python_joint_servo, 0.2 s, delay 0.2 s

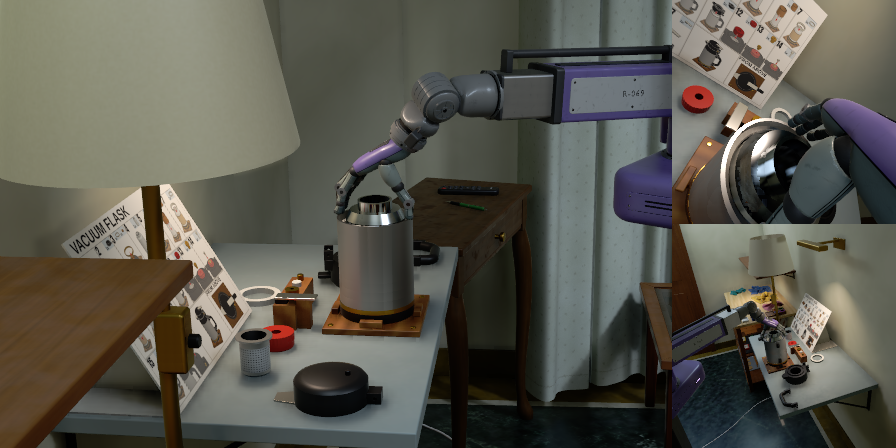R joints -62 93 79 -26 -66 46, 410 549 198, 0 0 -100, 93 36 0, 93, tips 14 -16 118, 21 109 116, 4 111 119, -13 112 116, -28 107 94. Torso joints 706. Base. Camera -707 1891 694, 64 -71 -28, -75 -66 -4
arm.servo_j([-1.083, 1.630, 0.079, -0.449, -1.153, 0.800])
arm.gripper.move(0.093)
arm.move_thumb(0.014, -0.016, 0.118)
arm.move_index(0.021, 0.109, 0.116)
arm.move_middle(0.004, 0.111, 0.119)
arm.move_ring(-0.013, 0.112, 0.116)
arm.move_little(-0.028, 0.107, 0.094)
torso.move(0.706)
base.move(0.000, 0.000, 0.000)

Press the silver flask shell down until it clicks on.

arm.servo_j([-1.084, 1.611, 0.078, -0.456, -1.133, 0.817])
arm.move_thumb(0.012, -0.015, 0.119)
arm.move_index(0.021, 0.110, 0.115)
arm.move_middle(0.005, 0.111, 0.120)
arm.move_little(-0.028, 0.107, 0.095)
